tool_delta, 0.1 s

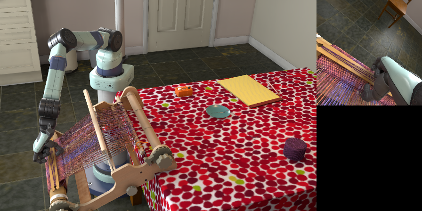R -410 1005 1191, 40 91 10, -86 42 -28, 28, tips 16 17 107, 16 77 107, 6 44 74, -10 40 67, -21 39 60. Camera 1731, 2 52 85, 100 -3 0

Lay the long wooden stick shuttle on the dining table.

R500500506500500500499t500500500i500500500m500500499r500500500l500500499
